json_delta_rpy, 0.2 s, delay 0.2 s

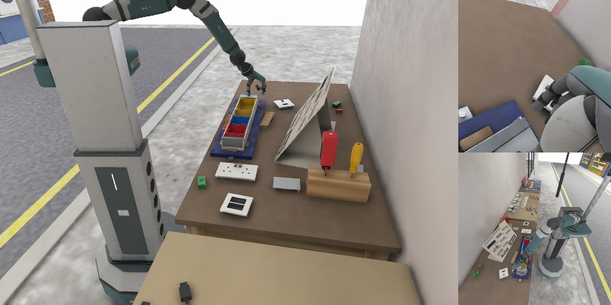R 381 -596 80, 10 5 -99, 30 -95 -2, 42, tips 15 8 124, 15 86 126, 6 44 74. Base. Camera -1134 -540 688, 84 5 -54, 4 -100 -3

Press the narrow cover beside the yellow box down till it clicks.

{"arm": {"position": {"x": 0.4, "y": 0.3, "z": -1.2}}}
